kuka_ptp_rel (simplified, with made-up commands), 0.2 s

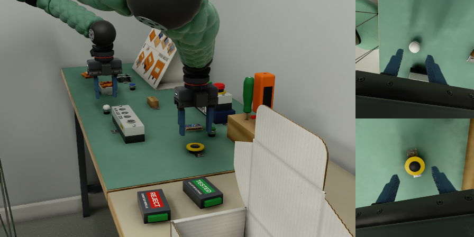R joints 61 77 -89 118 -110 70 -23, 570 -460 68, 0 0 -100, 93 -37 0, 68. L joints 73 29 -103 118 66 -79 -19, 555 -22 72, 0 0 -100, 93 -37 0, 48. Torso joints 845. Base. Camera -188 -1269 498, 61 71 -34, 76 -65 0

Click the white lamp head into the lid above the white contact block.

L: PTP_REL {A1 -0.46, A2 -0.03, A3 -0.30, A4 -0.32, A5 -0.56, A6 0.33, A7 -0.07}
